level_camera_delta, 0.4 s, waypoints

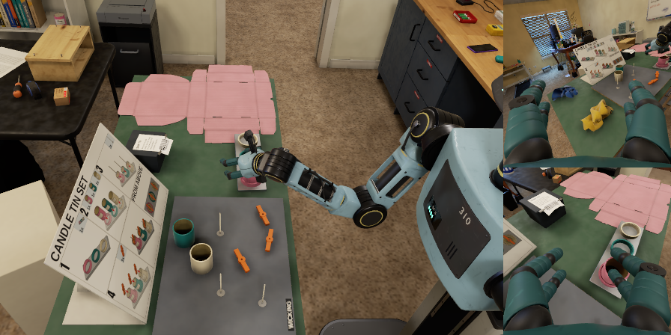R -2 783 823, -45 59 67, 83 0 56, 65, tips 19 -41 131, 19 41 131, -19 41 131, -19 -41 131. L 171 634 175, -83 16 53, 55 24 80, 112, tips 19 66 131, 19 -66 131, -19 -66 131, -19 66 131. Base. Camera 920, 3 70 71, 100 -5 0

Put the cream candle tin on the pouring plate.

R463496442501458502500t500500500i500500500m500500500r500501500 L500500500500500500500 B500500500
